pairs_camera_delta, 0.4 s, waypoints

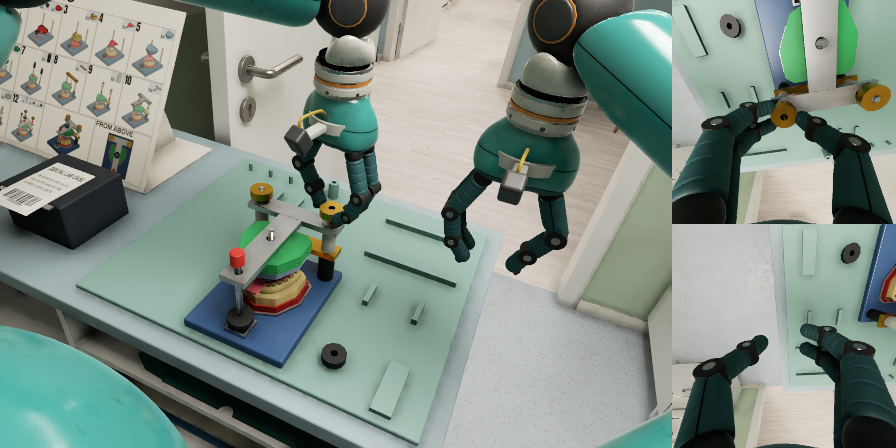R 163 29 501, -9 80 59, -90 -32 29, 35, tips 0 -26 145, 12 26 147, -12 25 147. L -4 -24 580, -7 78 62, -78 -43 45, 20, tips 0 21 144, 12 -17 146, -12 -15 147. Base. Camera 467, 8 -80 -60

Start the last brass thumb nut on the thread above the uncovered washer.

R: position x=+0 y=+0 z=+0 thumb thumb_x=+0 thumb_y=+0 thumb_z=+0 index index_x=+0 index_y=+0 index_z=+0 middle middle_x=+0 middle_y=-1 middle_z=-1 | L: position x=+0 y=+3 z=+2 rotation rx=-1.4 ry=+13.6 rz=+10.0 grip=-16 thumb thumb_x=+0 thumb_y=-12 thumb_z=-4 index index_x=+0 index_y=+12 index_z=-4 middle middle_x=+0 middle_y=+7 middle_z=-3 | base forward=+0 left=+0 turn_left=+0.0
